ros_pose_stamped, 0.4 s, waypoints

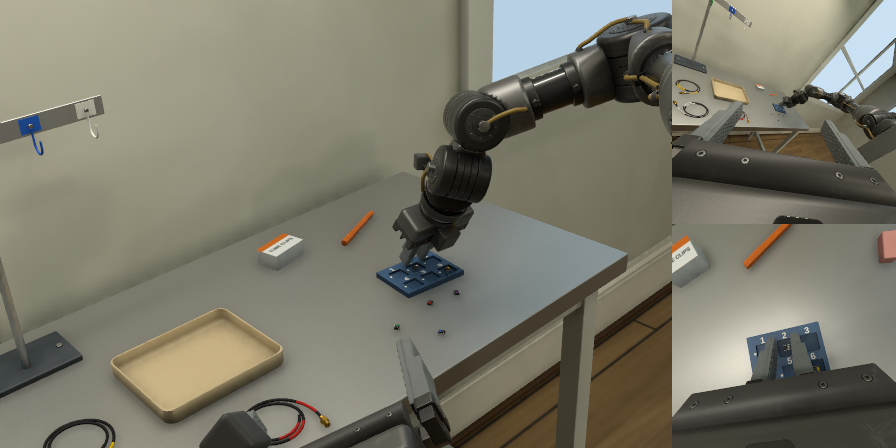R 376 -690 33, 32 -43 -84, -80 -60 0, 20. L 432 30 323, 13 -99 -7, -90 -15 40, 110. Camera 371 484 684, 10 -89 -45, -99 -7 -7
right_pose: {position: {x: 0.3759, y: -0.6899, z: 0.0331}, orientation: {x: 0.858, y: -0.430, z: 0.251, w: 0.124}}
right_gripper: {position: 0.0198}
left_pose: {position: {x: 0.4322, y: 0.0303, z: 0.3227}, orientation: {x: 0.637, y: -0.360, z: 0.409, w: 0.545}}
left_gripper: {position: 0.1100}

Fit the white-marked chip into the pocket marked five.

right_pose: {position: {x: 0.3759, y: -0.6901, z: 0.0249}, orientation: {x: 0.861, y: -0.425, z: 0.252, w: 0.122}}
left_pose: {position: {x: 0.4320, y: 0.0303, z: 0.3229}, orientation: {x: 0.637, y: -0.360, z: 0.409, w: 0.545}}
